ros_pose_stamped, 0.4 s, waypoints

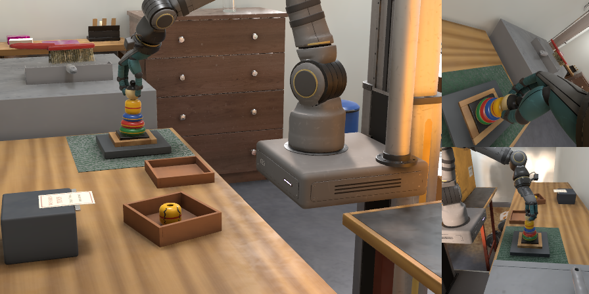R 464 -161 141, -1 2 -100, 40 -91 -2, 28, tips 12 16 104, 20 56 105, 5 57 105. Base. Camera 727 1408 449, -28 -92 -27, -96 29 0
pose: {position: {x: 0.4644, y: -0.1608, z: 0.1412}, orientation: {x: -0.978, y: -0.206, z: 0.001, w: 0.011}}
gripper: {position: 0.0281}
thumb: {thumb_x: 0.0117, thumb_y: 0.0161, thumb_z: 0.1045}
index: {index_x: 0.0201, index_y: 0.0562, index_z: 0.1052}
middle: {middle_x: 0.0048, middle_y: 0.0574, middle_z: 0.1047}
base: {forward: 0.0000, left: 0.0000, turn_left: 0.000}

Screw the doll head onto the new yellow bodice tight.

pose: {position: {x: 0.4655, y: -0.1621, z: 0.1402}, orientation: {x: -0.947, y: 0.323, z: 0.000, w: 0.001}}
gripper: {position: 0.0134}
thumb: {thumb_x: 0.0147, thumb_y: 0.0329, thumb_z: 0.1005}
index: {index_x: 0.0185, index_y: 0.0459, index_z: 0.1022}
middle: {middle_x: 0.0048, middle_y: 0.0494, middle_z: 0.1018}
